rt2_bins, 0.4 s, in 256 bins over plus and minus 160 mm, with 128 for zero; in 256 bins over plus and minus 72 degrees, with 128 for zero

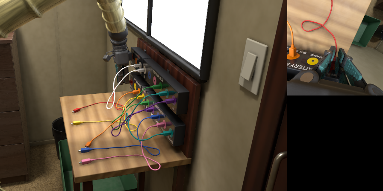R 795 -177 844, 11 -4 -99, 38 93 0, 12. Camera -18 -1250 1366, 60 69 -41, 76 -65 4

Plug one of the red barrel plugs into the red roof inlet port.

0 128 128 128 128 128 128 196
